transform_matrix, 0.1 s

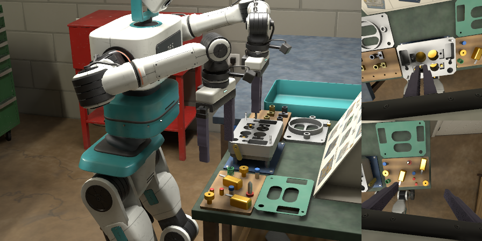R 411 -351 169, 0 0 -100, -15 -99 0, 128. L 431 -25 154, -1 1 -100, 4 -100 -1, 9. Base. Camera 826 -1628 794, -34 86 -38, 93 36 -4
right matrix: 0.988 -0.155 0.003 0.411 -0.155 -0.988 -0.002 -0.351 0.003 0.001 -1.000 0.169; gripper: 0.128
left matrix: 0.999 0.039 -0.014 0.431 0.039 -0.999 0.007 -0.025 -0.014 -0.007 -1.000 0.154; gripper: 0.009
base: 0.000 0.000 0.000

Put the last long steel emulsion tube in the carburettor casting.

right matrix: 0.988 -0.155 0.003 0.411 -0.155 -0.988 0.000 -0.351 0.003 0.000 -1.000 0.169
left matrix: 0.999 0.039 -0.003 0.447 0.039 -0.999 -0.001 -0.071 -0.003 0.001 -1.000 0.143; gripper: 0.000
